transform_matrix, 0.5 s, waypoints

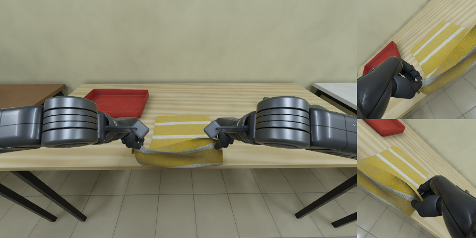R 448 -122 141, 5 6 -100, 99 13 6, 0, tips 18 48 122, 22 59 127, 3 53 124, -13 49 122, -27 51 109. L 449 128 142, 5 -6 -100, -99 14 -6, 0, tips 19 -48 121, 22 -60 126, 4 -53 123, -12 -50 122, -27 -53 110. Base. Head 0 29. Camera 172 0 470, 78 0 -62, 0 -100 0
right matrix: -0.135 0.989 0.053 0.448 0.989 0.132 0.060 -0.122 0.053 0.060 -0.997 0.141; gripper: 0.000; thumb: 0.018 0.048 0.122; index: 0.022 0.059 0.127; middle: 0.003 0.053 0.124; ring: -0.013 0.049 0.122; little: -0.027 0.051 0.109
left matrix: -0.141 -0.989 0.051 0.449 -0.989 0.138 -0.059 0.128 0.051 -0.059 -0.997 0.142; gripper: 0.000; thumb: 0.019 -0.048 0.121; index: 0.022 -0.060 0.126; middle: 0.004 -0.053 0.123; ring: -0.012 -0.050 0.122; little: -0.027 -0.053 0.110
base: 0.000 0.000 0.000
head: -0.001 0.500

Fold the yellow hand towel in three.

right matrix: -0.135 0.990 0.040 0.445 0.989 0.133 0.060 -0.122 0.054 0.048 -0.997 0.138; thumb: 0.021 0.079 0.101; index: 0.020 0.032 0.113; middle: 0.004 0.043 0.119
left matrix: -0.140 -0.989 0.036 0.445 -0.989 0.138 -0.058 0.128 0.053 -0.044 -0.998 0.137; thumb: 0.021 -0.079 0.100; index: 0.020 -0.033 0.114; middle: 0.004 -0.045 0.119; ring: -0.013 -0.050 0.122
head: -0.002 0.498
